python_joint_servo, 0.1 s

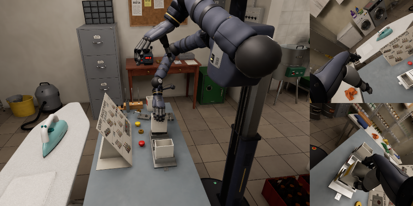R joints 52 55 -95 106 96 -31 -62, 374 -139 149, 6 9 -99, -4 100 9, 52, tips 15 12 124, 21 79 125, 4 79 125, -12 78 121, -28 81 110. L joints 111 60 -73 125 86 -97 64, 441 218 611, 0 0 -100, -100 0 0, 96, tips 15 12 123, 21 -106 124, 4 -106 125, -13 -107 122, -28 -104 102. Torso joints 933. Base. Camera 514 927 807, -9 -88 -46, -99 11 -2
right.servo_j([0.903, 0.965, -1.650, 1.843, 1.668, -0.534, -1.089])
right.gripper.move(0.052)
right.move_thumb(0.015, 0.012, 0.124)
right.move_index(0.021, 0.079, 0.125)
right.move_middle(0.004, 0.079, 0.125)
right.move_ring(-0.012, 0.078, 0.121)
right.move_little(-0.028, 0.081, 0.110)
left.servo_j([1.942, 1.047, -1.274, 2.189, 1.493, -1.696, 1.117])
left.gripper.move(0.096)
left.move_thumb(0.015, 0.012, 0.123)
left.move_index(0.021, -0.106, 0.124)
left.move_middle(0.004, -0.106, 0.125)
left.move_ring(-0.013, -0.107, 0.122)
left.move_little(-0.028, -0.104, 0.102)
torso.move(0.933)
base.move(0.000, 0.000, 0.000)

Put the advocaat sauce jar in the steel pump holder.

right.servo_j([0.862, 0.979, -1.627, 1.830, 1.728, -0.502, -1.194])
right.gripper.move(0.037)
right.move_thumb(0.016, 0.039, 0.119)
right.move_index(0.021, 0.064, 0.123)
right.move_middle(0.004, 0.069, 0.123)
right.move_ring(-0.012, 0.075, 0.121)
left.servo_j([1.940, 1.049, -1.274, 2.188, 1.492, -1.695, 1.115])
